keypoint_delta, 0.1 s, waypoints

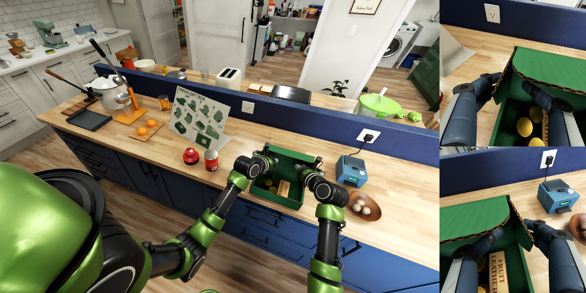R 395 632 490, 45 54 71, 84 0 -54, 31, tips 0 -24 146, 12 23 146, -12 25 147. L 212 634 570, 20 54 82, 97 0 -24, 31, tips 0 24 146, 12 -23 147, -12 -25 147. Base. Head 25 45. Camera 1718, 0 71 71, 100 0 0

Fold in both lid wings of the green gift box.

R495498505502506495494506500t500500500i500499499m500494499 L508499499495504497503505495t500500499i500500499m500506498 B500500500 E499500
